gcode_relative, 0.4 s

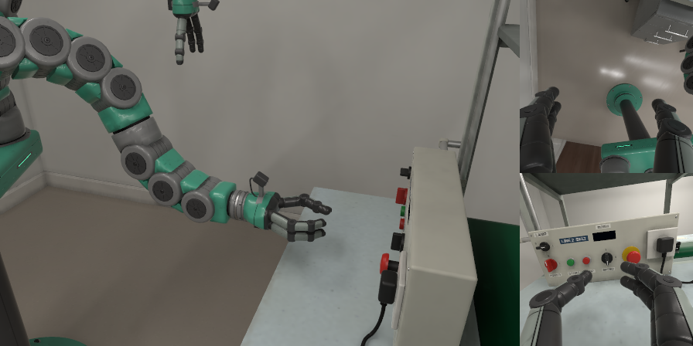R 868 -278 867, 92 -39 0, -39 -92 -7, 39, tips 0 -29 146, 12 28 146, -12 27 146. L 607 169 1096, 0 0 -100, -22 -98 0, 126, tips 0 75 145, 12 -74 147, -12 -74 147. Camera 699 -976 1317, 7 89 -45, 100 -8 0

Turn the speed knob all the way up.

M2
